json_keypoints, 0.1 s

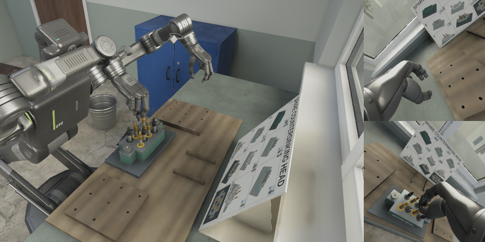R 485 3 164, 5 -4 -100, 100 -4 5, 5, tips 15 36 125, 24 54 125, 6 57 126, -10 43 56, -22 42 51. L 564 347 164, 0 0 -100, -100 4 0, 37, tips 15 -21 124, 24 -72 125, 6 -73 125, -10 -40 66, -21 -39 60. Base. Camera 875 -550 633, -31 74 -60, 91 42 5
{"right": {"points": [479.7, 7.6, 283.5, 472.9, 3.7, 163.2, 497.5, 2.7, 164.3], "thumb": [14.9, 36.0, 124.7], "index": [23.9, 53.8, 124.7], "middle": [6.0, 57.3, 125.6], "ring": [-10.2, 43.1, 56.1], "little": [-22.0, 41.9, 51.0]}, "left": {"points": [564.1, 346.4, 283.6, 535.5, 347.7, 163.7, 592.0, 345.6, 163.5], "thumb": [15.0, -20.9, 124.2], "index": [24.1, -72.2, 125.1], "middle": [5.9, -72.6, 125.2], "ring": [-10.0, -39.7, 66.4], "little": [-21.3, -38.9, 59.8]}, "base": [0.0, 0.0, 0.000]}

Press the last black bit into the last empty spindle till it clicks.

{"right": {"points": [477.6, 19.7, 262.4, 473.6, 15.7, 142.1, 493.5, 15.0, 143.1], "thumb": [14.9, 49.0, 120.7], "index": [23.1, 51.1, 123.5], "middle": [5.4, 47.5, 121.1], "ring": [-10.7, 42.7, 55.6], "little": [-21.6, 41.9, 50.9]}, "left": {"points": [564.3, 345.9, 283.7, 535.7, 347.3, 163.8, 592.0, 345.2, 163.6], "thumb": [15.6, -21.0, 124.2], "index": [24.3, -72.3, 125.8], "middle": [5.3, -71.9, 125.5], "ring": [-10.0, -39.4, 65.9], "little": [-20.9, -39.2, 59.1]}, "base": [0.0, -0.1, 0.000]}
